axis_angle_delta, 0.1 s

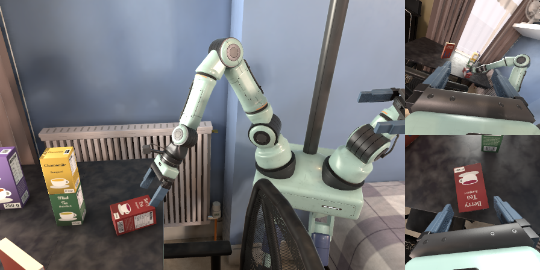R 266 -498 890, 38 -43 -82, -74 -67 1, 94. L 261 88 1253, 29 -96 -7, -90 -29 33, 94. Camera 1016 -91 1530, -85 -26 -45, -29 96 1

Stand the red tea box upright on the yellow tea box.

right position: 0.5 -0.5 -1.1; gripper: 9.4
left position: 0.0 0.0 0.0
